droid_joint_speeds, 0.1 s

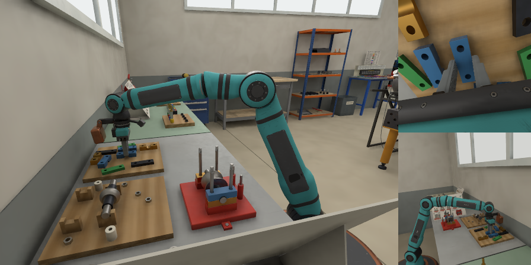R joints 26 20 81 0 79 -25, 779 -345 893, 0 0 -100, 1 100 0, 28. Base. Camera 667 551 1282, -23 -91 -34, -97 25 -1

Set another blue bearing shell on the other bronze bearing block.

[0.00, -0.01, -0.09, 0.00, 0.10, 0.00, 1.00, 0.000, 0.000, 0.00]
